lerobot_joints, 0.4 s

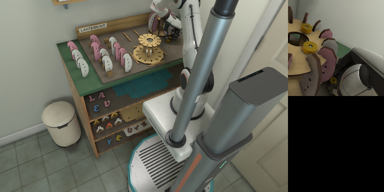R joints 17 42 84 -64 68 95, 658 -320 894, 5 -2 -100, -23 -97 1, 17, tips 21 46 177, 34 85 179, 9 85 178, -14 57 94, -31 56 84. Torso joints 533. Base. Camera -336 526 1699, 55 -37 -75, -49 -87 7
{"j1.pos": 16.7, "j2.pos": 41.8, "j3.pos": 84.0, "j4.pos": -64.5, "j5.pos": 68.3, "j6.pos": 95.0, "grip.pos": 13, "thumb_x.pos": 21.4, "thumb_y.pos": 46.0, "thumb_z.pos": 177.3, "index_x.pos": 33.9, "index_y.pos": 84.8, "index_z.pos": 179.0, "middle_x.pos": 9.0, "middle_y.pos": 84.7, "middle_z.pos": 178.1, "ring_x.pos": -14.0, "ring_y.pos": 57.4, "ring_z.pos": 93.6, "little_x.pos": -30.6, "little_y.pos": 55.5, "little_z.pos": 84.4, "t1.pos": 533.1, "forward.pos": 0.0, "left.pos": 0.0, "turn_left.pos": 0.0}

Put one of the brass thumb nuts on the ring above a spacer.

{"j1.pos": 16.7, "j2.pos": 41.9, "j3.pos": 83.9, "j4.pos": -64.5, "j5.pos": 68.4, "j6.pos": 95.0, "grip.pos": 1, "thumb_x.pos": 22.4, "thumb_y.pos": 56.6, "thumb_z.pos": 173.8, "index_x.pos": 32.7, "index_y.pos": 78.3, "index_z.pos": 176.8, "middle_x.pos": 9.0, "middle_y.pos": 81.9, "middle_z.pos": 176.3, "ring_x.pos": -14.0, "ring_y.pos": 57.4, "ring_z.pos": 90.1, "little_x.pos": -29.6, "little_y.pos": 56.0, "little_z.pos": 80.9, "t1.pos": 532.9, "forward.pos": 0.1, "left.pos": -0.1, "turn_left.pos": 0.0}
